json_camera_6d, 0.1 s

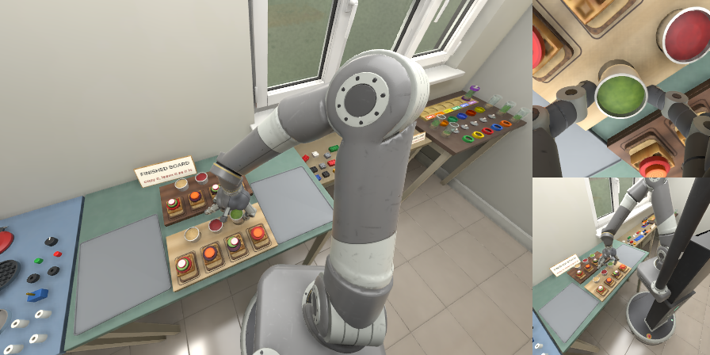R -117 142 780, -5 60 80, -96 -26 14, 49, tips 0 -37 176, 30 111 168, 0 35 178, -30 103 172. Base. Camera 777, 0 -61 -79
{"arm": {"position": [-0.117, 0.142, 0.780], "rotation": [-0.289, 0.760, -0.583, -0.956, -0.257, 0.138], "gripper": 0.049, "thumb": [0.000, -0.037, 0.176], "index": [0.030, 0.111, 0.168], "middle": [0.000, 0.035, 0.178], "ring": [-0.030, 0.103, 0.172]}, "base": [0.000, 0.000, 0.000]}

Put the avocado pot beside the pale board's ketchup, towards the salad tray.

{"arm": {"position": [-0.117, 0.141, 0.781], "rotation": [-0.286, 0.759, -0.585, -0.957, -0.259, 0.131], "gripper": 0.034, "thumb": [0.000, -0.032, 0.175], "index": [0.030, 0.112, 0.167], "middle": [0.000, 0.026, 0.176], "ring": [-0.030, 0.103, 0.172]}, "base": [0.000, 0.000, 0.000]}
